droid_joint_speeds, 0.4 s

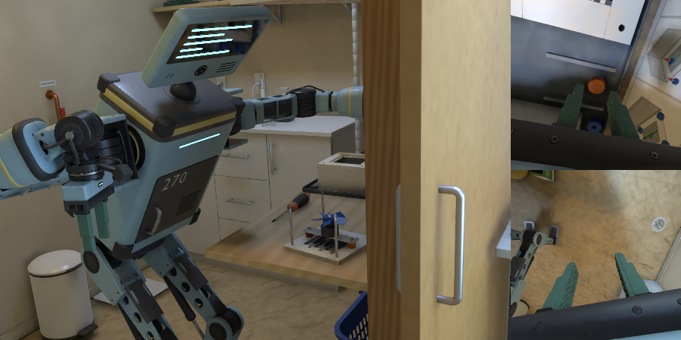R joints 127 103 -72 129 105 -109 5, 290 -473 172, 0 0 -100, 39 -92 0, 50. L joints 122 77 -93 68 -89 89 -98, 476 645 54, -1 0 -100, 100 0 -1, 33. Torso joints 355. Base. Camera 1098 -1105 542, -54 80 -26, 83 55 -7

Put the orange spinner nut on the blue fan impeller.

[0.00, 0.00, 0.00, 0.00, 0.00, 0.00, 0.00, 0.54, -0.07, 0.00, -0.01, 0.00, 0.02, -0.08, 0.00, 0.70, 0.000, 0.000, 0.000, 0.000]
